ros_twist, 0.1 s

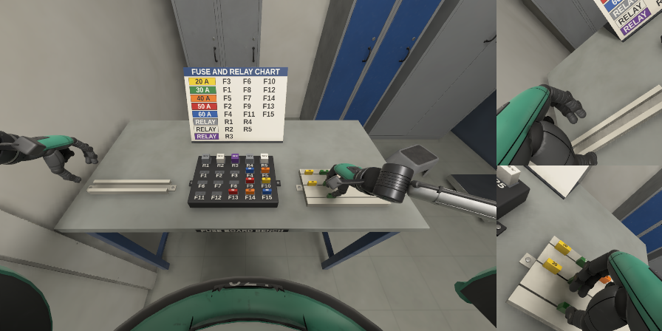R 393 -275 71, 2 -1 -100, 100 0 2, 19, tips 15 30 124, 24 63 125, 7 64 125, -10 40 66, -21 39 60. L 385 447 184, 0 0 -100, -100 1 0, 47, tips 15 -15 124, 24 -78 126, 7 -78 125, -10 -40 66, -22 -39 60. Base. Head 0 49. Camera 89 0 555, 64 0 -77, 0 -100 0

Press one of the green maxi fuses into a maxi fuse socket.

right_twist: {linear: {x: -0.009, y: -0.027, z: -0.013}, angular: {x: 0.00, y: 0.00, z: 0.00}}
right_gripper: {position: 0.019}
right_thumb: {thumb_x: 0.000, thumb_y: 0.000, thumb_z: 0.000}
right_index: {index_x: 0.000, index_y: 0.000, index_z: 0.000}
right_middle: {middle_x: 0.000, middle_y: 0.000, middle_z: 0.000}
right_ring: {ring_x: 0.000, ring_y: 0.000, ring_z: 0.000}
right_little: {little_x: 0.000, little_y: 0.000, little_z: 0.000}
left_twist: {linear: {x: 0.000, y: 0.000, z: 0.000}, angular: {x: 0.00, y: 0.00, z: 0.00}}
left_gripper: {position: 0.047}
left_thumb: {thumb_x: 0.000, thumb_y: 0.000, thumb_z: 0.000}
left_index: {index_x: 0.000, index_y: 0.000, index_z: 0.000}
left_middle: {middle_x: 0.000, middle_y: 0.000, middle_z: 0.000}
left_ring: {ring_x: 0.000, ring_y: 0.000, ring_z: 0.000}
left_little: {little_x: 0.000, little_y: 0.000, little_z: 0.000}
cmd_vel: {linear: {x: 0.000, y: 0.000}, angular: {z: 0.00}}
head: {pan: 0.00, tilt: 0.00}
